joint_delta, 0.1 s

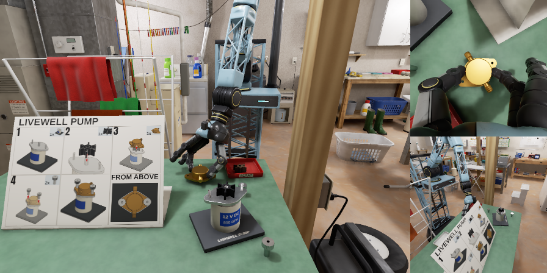R joints -11 38 -14 126 31 -15 82, 714 -79 924, 51 -26 -82, -38 -92 6, 54, tips 0 -40 176, 30 106 171, 0 37 178, -30 106 170. Torso joints 564. Base. Camera 1400 73 1316, -92 -18 -36, -19 98 -1

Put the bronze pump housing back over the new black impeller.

R482479479504513520487485t500516497i500492504m500476494r500492504 B500500500
